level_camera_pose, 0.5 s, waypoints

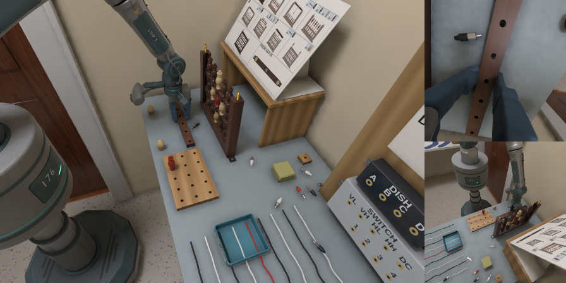R -123 678 736, 0 100 0, -94 0 -33, 31. Camera 690, 3 74 67, 100 -4 0
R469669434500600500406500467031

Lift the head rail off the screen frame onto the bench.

R469669434500600500406500467044
